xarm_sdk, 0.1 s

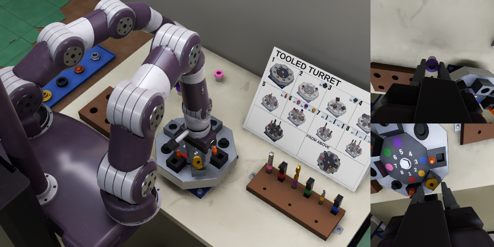R 362 -132 160, -1 0 -100, 0 -100 0, 45. L 575 118 120, 0 -1 -100, 0 -100 1, 33. Base. Camera -291 -690 1362, 47 43 -77, 64 -77 -4
right.set_servo_cartesian([362.3, -132.3, 160.3, -180.0, 0.3, 0.1])
right.set_gripper_position(409)
left.set_servo_cartesian([575.5, 118.4, 120.5, 179.5, -0.3, 0.0])
left.set_gripper_position(297)
base.move(0.0, 0.0, 0.0)

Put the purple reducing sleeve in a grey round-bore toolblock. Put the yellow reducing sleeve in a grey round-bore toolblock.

right.set_servo_cartesian([358.6, -158.0, 209.3, -180.0, 0.5, 0.0])
left.set_servo_cartesian([561.7, 78.5, 150.7, 179.5, -0.1, 0.0])
left.set_gripper_position(198)
base.move(-0.2, -0.1, 0.0)
